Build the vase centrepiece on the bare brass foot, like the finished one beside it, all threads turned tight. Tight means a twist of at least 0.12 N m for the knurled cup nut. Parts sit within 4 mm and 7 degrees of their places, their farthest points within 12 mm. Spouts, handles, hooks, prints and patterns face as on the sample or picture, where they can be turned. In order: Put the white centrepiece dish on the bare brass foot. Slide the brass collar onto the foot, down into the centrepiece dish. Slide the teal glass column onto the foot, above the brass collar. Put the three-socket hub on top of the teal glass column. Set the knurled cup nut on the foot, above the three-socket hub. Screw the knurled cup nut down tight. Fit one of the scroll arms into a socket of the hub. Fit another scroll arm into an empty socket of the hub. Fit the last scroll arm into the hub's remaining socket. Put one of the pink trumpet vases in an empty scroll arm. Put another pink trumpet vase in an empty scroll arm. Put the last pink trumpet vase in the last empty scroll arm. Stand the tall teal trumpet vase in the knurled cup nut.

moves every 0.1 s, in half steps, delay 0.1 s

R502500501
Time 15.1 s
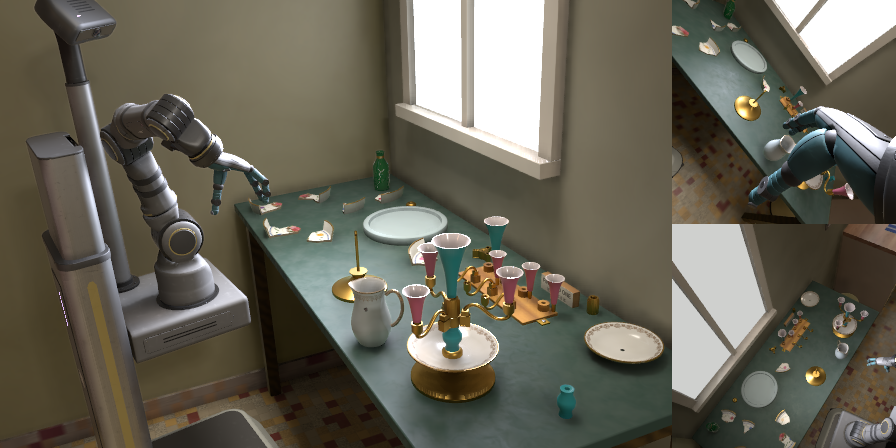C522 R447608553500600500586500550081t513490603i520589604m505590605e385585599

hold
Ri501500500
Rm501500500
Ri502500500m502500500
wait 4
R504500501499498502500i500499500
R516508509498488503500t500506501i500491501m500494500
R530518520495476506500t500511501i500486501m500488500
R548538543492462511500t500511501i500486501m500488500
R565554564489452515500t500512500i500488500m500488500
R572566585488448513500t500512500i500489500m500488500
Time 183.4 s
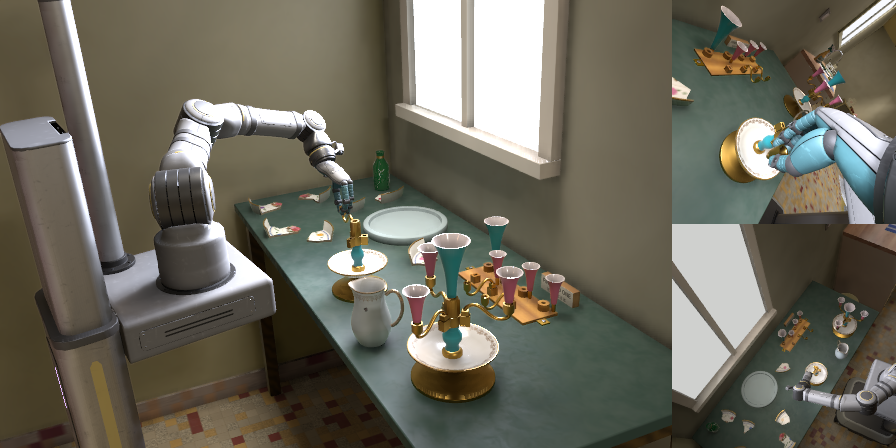C522 R495644629500599487554489417009t512530605i518552606m503550607e423581603

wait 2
R501504498
R501510498503498500500
R501516498504498501500
R500516497504498501500
hold
R501504498
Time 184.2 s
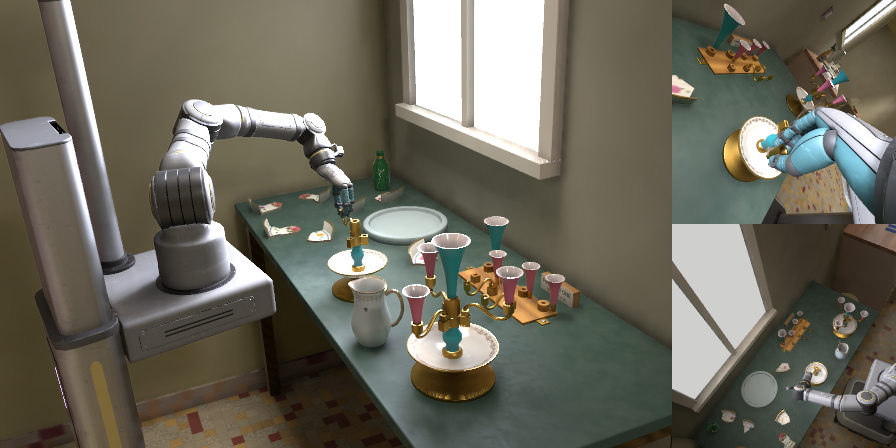C522 R495646629500599489555491417009t512530605i518552606m503550607e422581603

hold
hold
Rt499501500i500497499m500498499
Rt499500500i500499500m500499500
Rt500499500i500501500m500501500
R501500498t500499500i500502500m500502500
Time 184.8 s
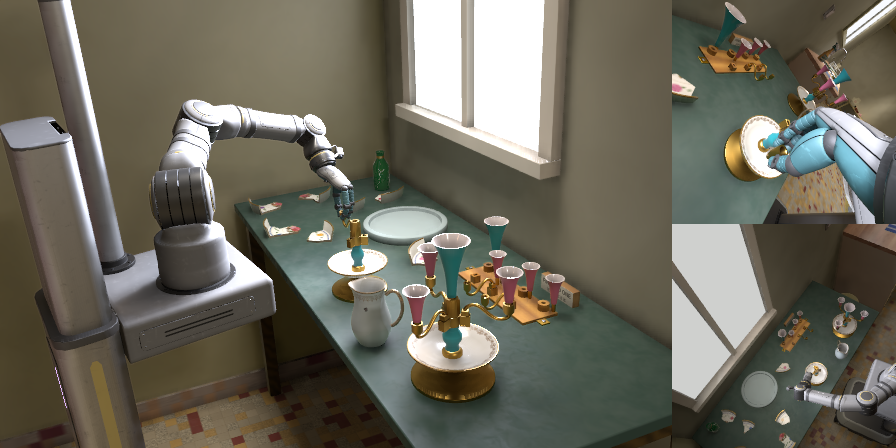C522 R495647629500599489555491417010t511528605i518552606m503550607e422581603

Rt500498500i499503500m500503500
Rt500498500i499503500m500503500
Rt501492499i500507499m500508499
Rt501491499i501508499m501509498
Ri502505499
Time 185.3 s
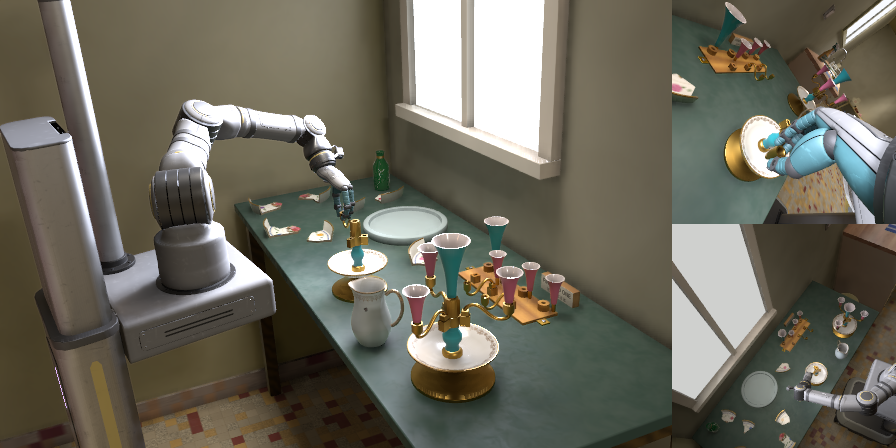C522 R495647629500599489555491417018t512525605i517557606m503555607e422581603

Rm502504499
Rm501501500
Ri501500500m501500500
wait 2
R501480498
R502460497
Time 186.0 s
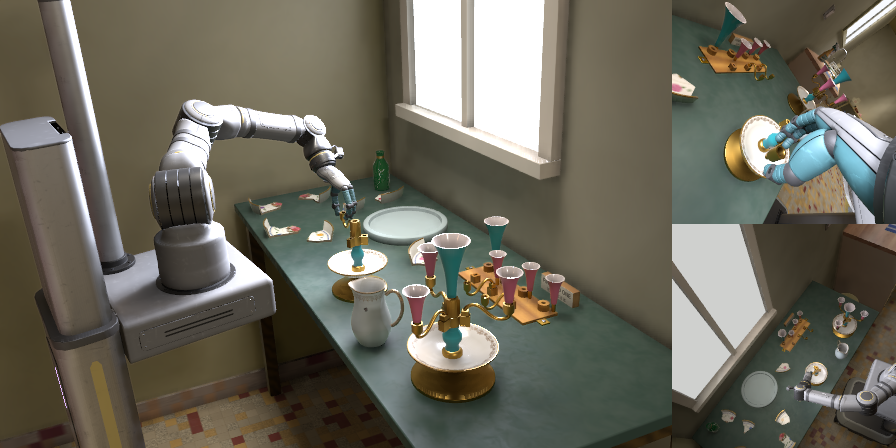C522 R495647629500599489555491417032t512517604i520561605m505562606e422581603

R507438498500492503500
R518430496498480506500
R543450485495462514500
R568484471491444519500
R579534459489438519500
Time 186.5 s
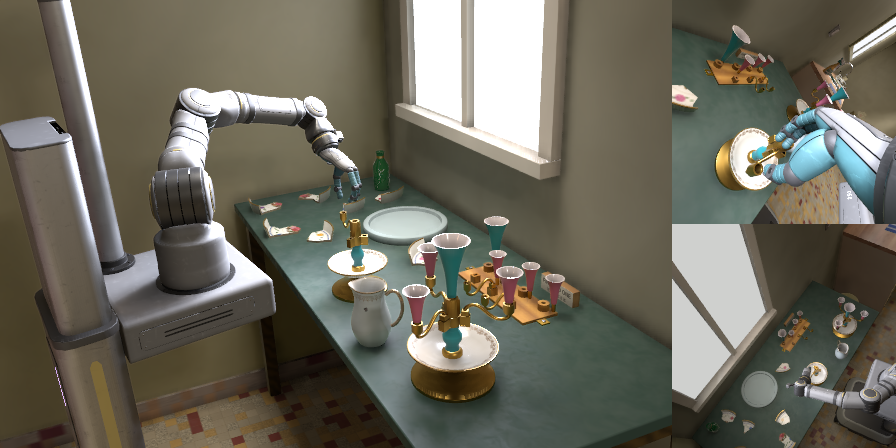C522 R497636628497599488564492423032t512517604i520561605m505562606e422575601

R578572458488442516500e528510503
R568596461488450513500e530530510
R559602466490460510500
R545588476492470507500
R532568484496480505500
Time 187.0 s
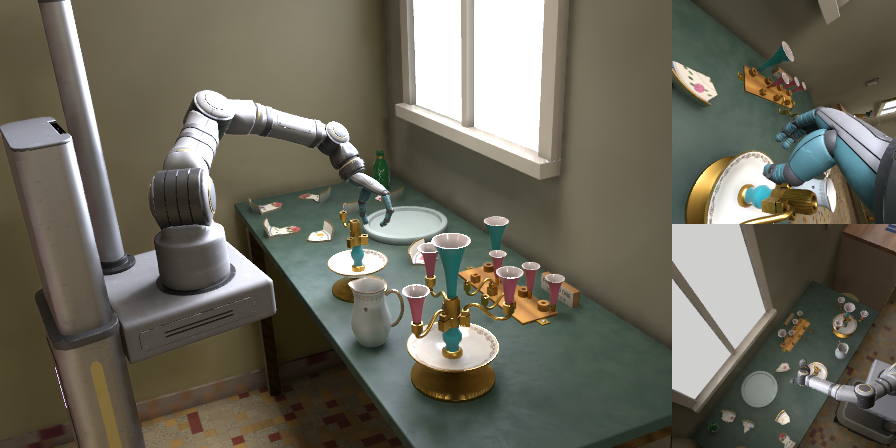C522 R514652619492597476591497458032t512517604i520561605m505562606e429577601

R519538491
R508518496
hold
hold
hold
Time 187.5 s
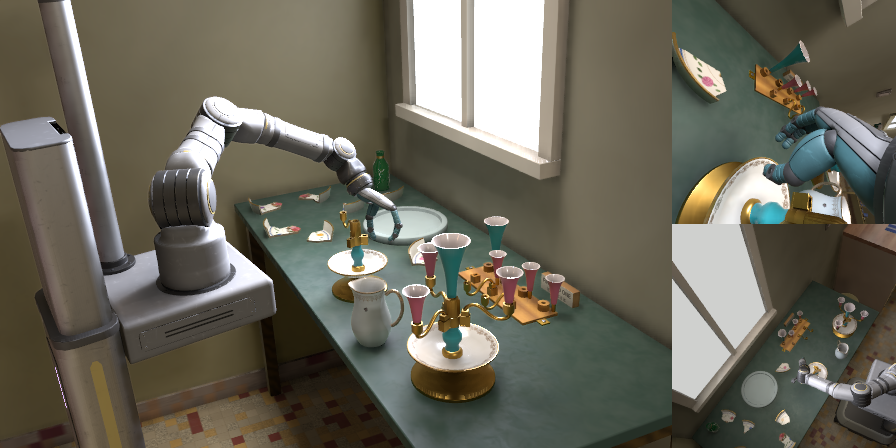C522 R517659618492596474593498464032t512517604i520561605m505562606e432581602

B500499500
R501498498 B503493500
B507481500
B512468500
B517456500
B520448500
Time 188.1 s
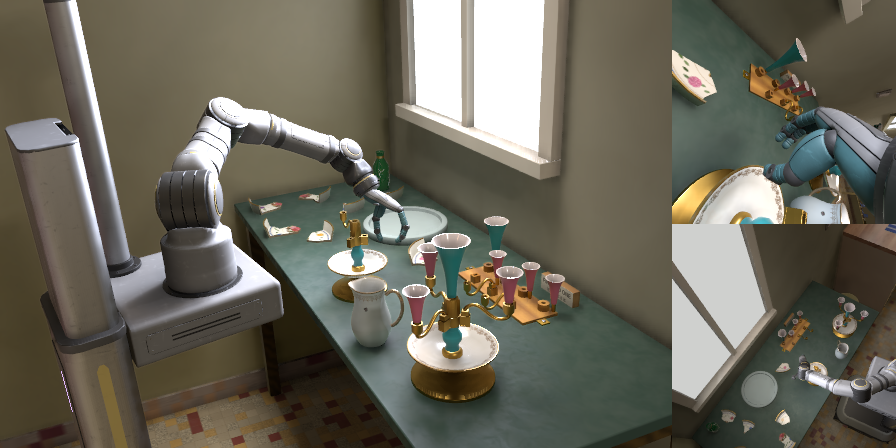C522 R522659613492596474593498464032t512517604i520561605m505562606e438580597

B522443500
B522442499
B521445499
B518452500
B515461500
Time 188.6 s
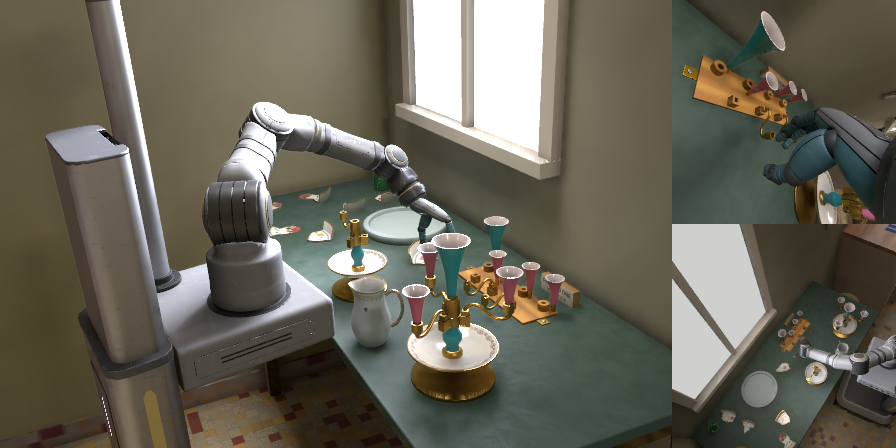C522 R547659593492596475593498463032t512517604i520561605m505562606e463581578

B511473500
B505487500
hold
hold
hold
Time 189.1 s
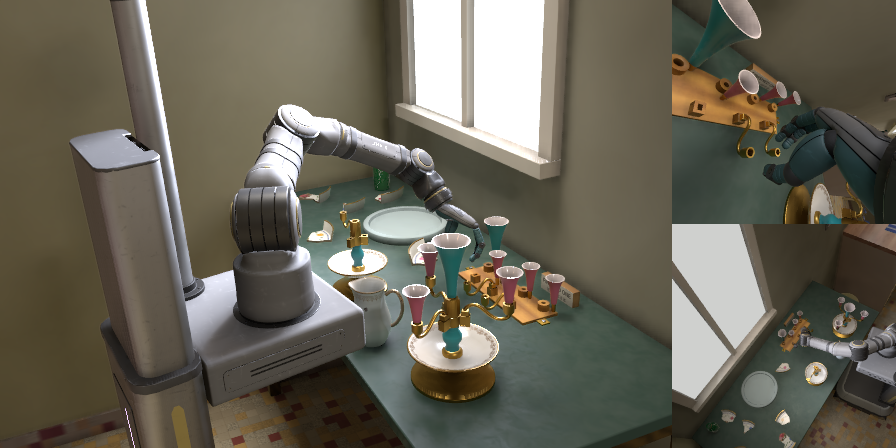C522 R557659585492596475593498463032t512517604i520561605m505562606e473581569

hold
hold
hold
R504502498499492502500
R508508496495484504500
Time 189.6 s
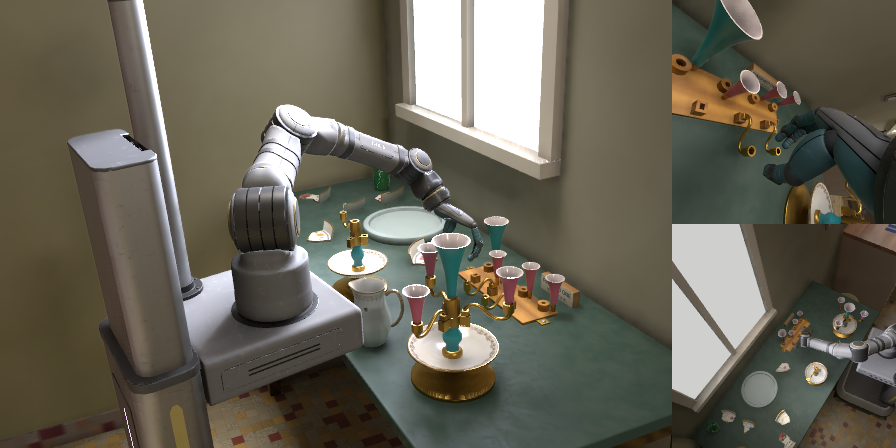C522 R557659585492596474593498464032t512517604i520561605m505562606e473581570

R513528492491476506500
R516548492491472506500
R514556491492474504500
R509548494495480504500
R505528496496488502500
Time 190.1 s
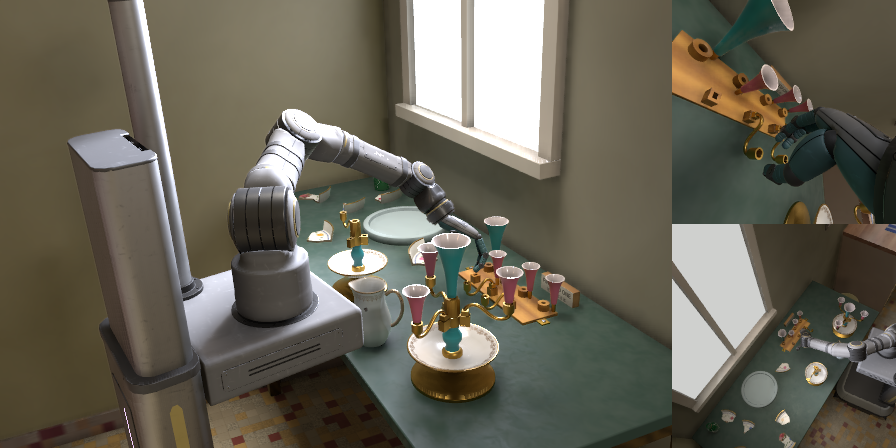C522 R559665584494595468598500479032t512517604i520561605m505562606e475583570

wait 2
R501500498
hold
R501502498t500502500i500498500m500498500
R501516498t501504500m500497499
R501532498t500502500m500498500
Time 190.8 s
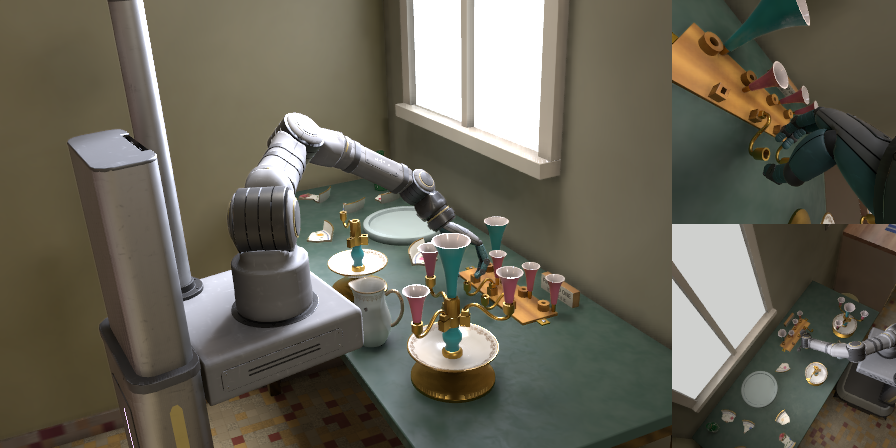C522 R560669583495594466599500484031t512518604i520561605m505561606e475585570

R501538498502500501500t501504500i500498500m500497500
R500536500t500499500i500499500m500500501
Ri500500501m500501500
R500512500i500501500m500501500
R501502498
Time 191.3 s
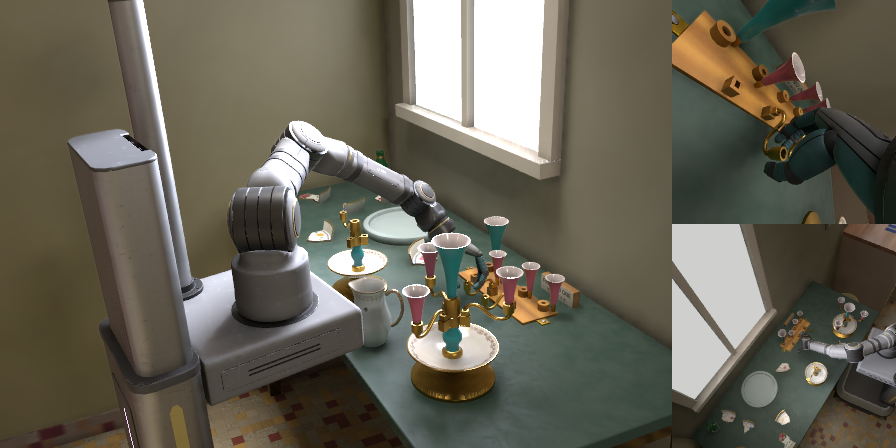C522 R560676583494594467599501484027t513520604i520559606m505559606e477589571

hold
hold
Rt501505500i498497500m498495500
Rt500505501m498496501
Rt500505501i499497501m498496501
Rt500506500i500496500m499496500
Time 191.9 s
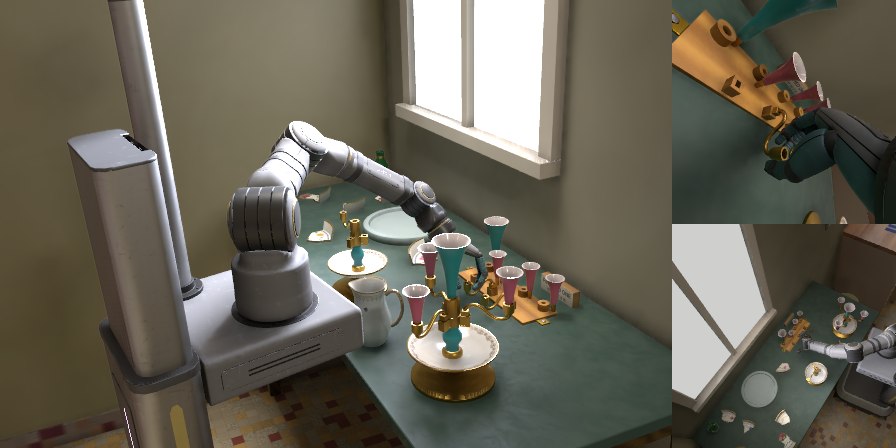C522 R560676583494594467599501484021t513523605i518557605m504556606e477589571

Rt501508499m500496500
Rt501506500i500496500m500496500
Rt501504500i500496500m500496500
Rt501507499m500495499
Rt501509498i499496500m500495499
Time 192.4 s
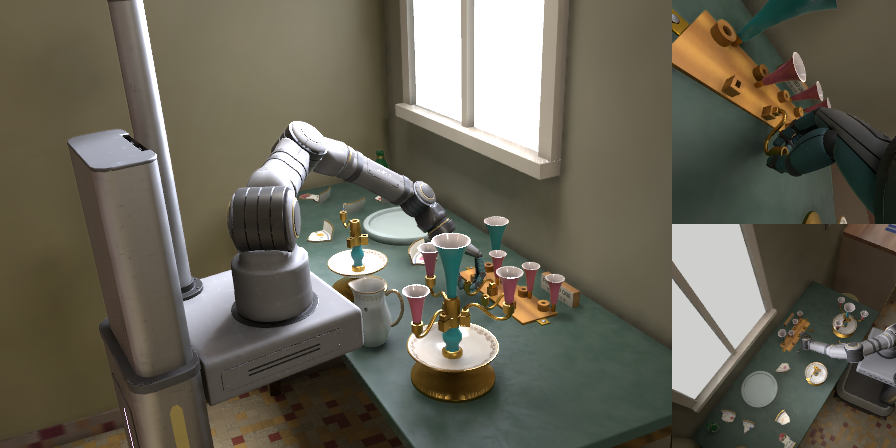C522 R560676583494594467599501484011t513528605i519553606m503551607e477589571

Rt501511497m500495499
Rt500511497
Ri499495499m501495499
R501500498t500510497
R501500498501500498500t500509497
R500498497504500491500
R498496499507500480500
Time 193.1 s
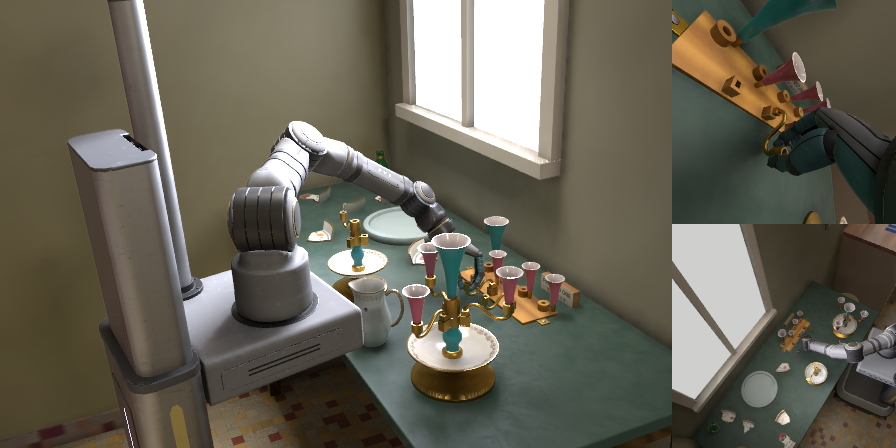C522 R560676583495594467599500484010t512529605i518552607m503550607e477589571

R497494498510500473500
R497490498510500470500
R497484498508500476500
R498478496
R500472497502500494500
